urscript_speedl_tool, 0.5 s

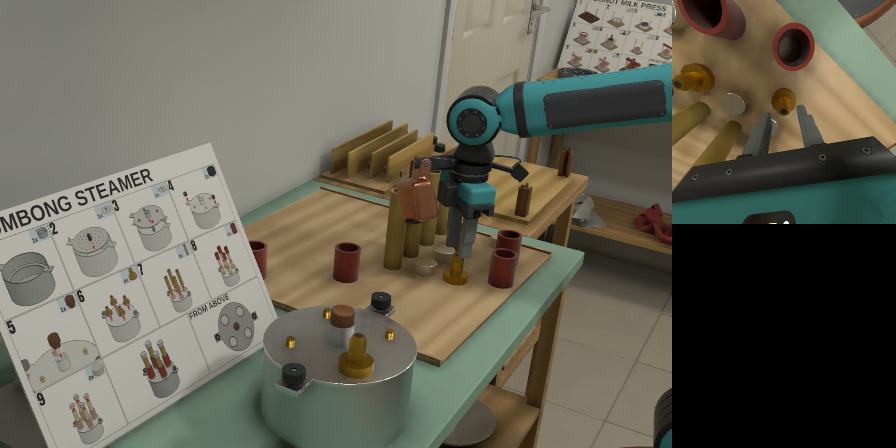R 251 621 1418, 0 100 0, 34 0 -94, 35. Camera 1514, 3 39 92, 100 -7 0

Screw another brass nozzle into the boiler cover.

speedl(in_tool([-0.001, 0.000, 0.038, 0.00, 0.00, 0.00]), a=5)
rq_move(173)
